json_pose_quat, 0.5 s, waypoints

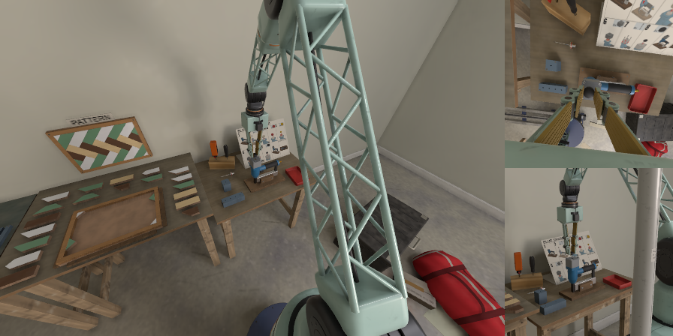R 835 -76 277, 0 0 -100, 15 -99 0, 27. Base. Head -18 41. Camera 60 184 868, 72 -23 -66, -30 -95 0
{"arm": {"position": [0.835, -0.076, 0.277], "rotation": [0.001, -0.997, -0.073, -0.001], "gripper": 0.027}, "base": [0.000, 0.000, 0.000], "head": [-0.310, 0.719]}

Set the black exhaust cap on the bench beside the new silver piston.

{"arm": {"position": [0.894, 0.023, 0.272], "rotation": [0.000, -0.997, -0.074, 0.002], "gripper": 0.019}, "head": [-0.311, 0.719]}
